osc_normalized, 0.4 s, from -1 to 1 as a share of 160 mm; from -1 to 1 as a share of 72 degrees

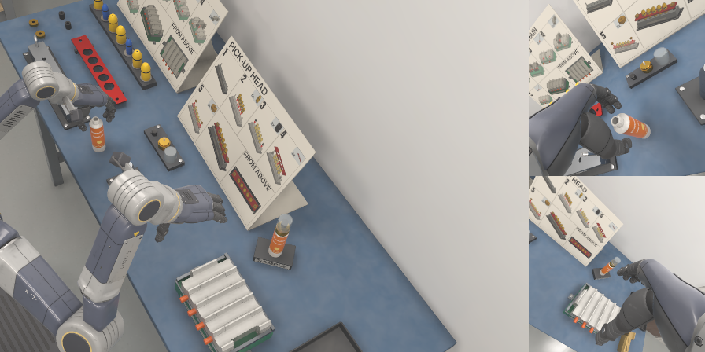R 421 -418 1222, 0 0 -100, 100 0 0, 96, tips 15 -12 123, 21 106 124, 4 106 125, -13 107 122, -28 104 102. L 479 76 969, 0 1 -100, -100 -3 0, 52, tips 15 -13 124, 23 -81 125, 6 -81 125, -10 -40 66, -21 -39 60. Base. Camera 57 -897 2268, 44 38 -82, 78 -60 14

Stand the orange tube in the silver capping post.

[0.000, 0.000, 0.000, 0.000, 0.000, 0.000, -1.00, 0.000, 0.000, 0.000, 0.000, 0.000, 0.000, 0.000, 0.000, 0.000, 0.000, 0.000, 0.000, 0.000, 0.000, 0.000, 0.001, 0.002, -0.078, 0.000, 0.000, 0.000, 0.19, 0.000, -0.013, 0.000, 0.000, 0.024, 0.000, 0.000, 0.023, 0.000, 0.000, 0.000, 0.000, 0.000, 0.000, 0.000, 0.000, 0.000, 0.000]
